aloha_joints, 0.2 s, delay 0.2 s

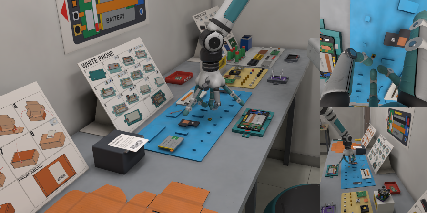R joints -19 37 107 0 35 81, 550 172 54, 2 0 -100, 47 -88 0, 18, tips 0 -17 132, 113 -37 129, 10 14 133, -10 14 133, -113 -37 129. Torso joints 705. Base. Camera 519 1361 576, 16 -90 -39, -99 -15 -6
[-0.336, 0.643, 1.870, -0.001, 0.609, 1.418, 0.12, 0.000, -0.017, 0.132, 0.113, -0.037, 0.129, 0.010, 0.014, 0.133, -0.010, 0.014, 0.133, -0.113, -0.037, 0.129, 0.705, 0.000, 0.000, 0.000]

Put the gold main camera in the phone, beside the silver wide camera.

[-0.333, 0.676, 1.869, 0.000, 0.573, 1.419, 0.12, 0.000, -0.017, 0.132, 0.113, -0.036, 0.129, 0.010, 0.015, 0.133, -0.011, 0.014, 0.132, -0.112, -0.036, 0.130, 0.705, 0.000, 0.000, 0.000]
